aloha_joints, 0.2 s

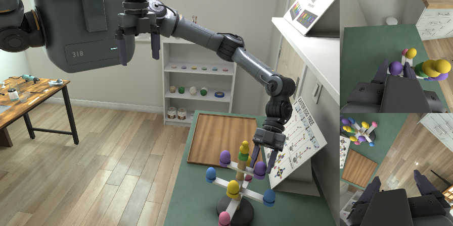R joints 149 3 -108 112 -50 49 -153, 316 55 601, 0 0 -100, 0 -100 0, 94. L joints 50 56 -62 68 -53 21 32, 583 339 252, 32 -63 -71, -89 -45 0, 43. Torso joints 766. Base. Camera 990 -249 816, -75 45 -48, 52 85 -1
[0.874, 0.969, -1.076, 1.191, -0.920, 0.371, 0.567, 0.46, 2.608, 0.060, -1.884, 1.954, -0.872, 0.858, -2.667, 1.00, 0.766, 0.000, 0.000, 0.000]

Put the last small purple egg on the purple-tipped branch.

[0.878, 0.997, -1.067, 1.208, -0.935, 0.383, 0.567, 0.46, 2.607, 0.060, -1.884, 1.954, -0.872, 0.858, -2.667, 1.00, 0.766, 0.000, 0.000, 0.000]
